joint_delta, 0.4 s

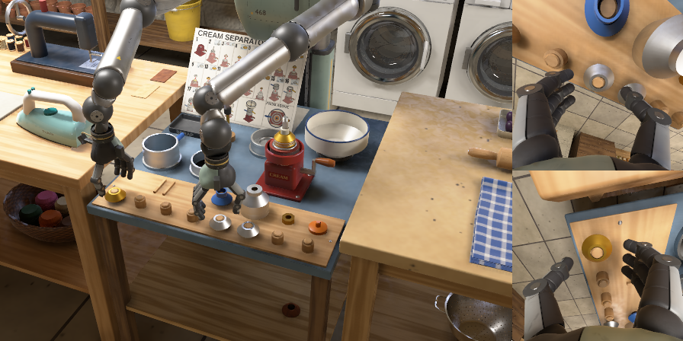R joints 92 17 -128 42 -65 29 -54, 688 -287 62, -2 0 -100, -100 9 2, 76, tips 0 -47 145, 23 46 146, 0 46 147, -23 46 146. L joints 86 -14 -136 22 -65 39 70, 689 41 60, 0 -1 -100, -40 92 -1, 71, tips 0 45 145, 23 -43 146, 0 -43 146, -23 -43 146. Torso joints 683. Base. Camera 1735 573 1010, -76 -31 -58, -37 93 -1

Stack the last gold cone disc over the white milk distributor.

R500501501502500499501501t500500500i500500500m500500500r500500500 L474495428505580536566499t500500500i500500500m500500500r500500500 B500500500
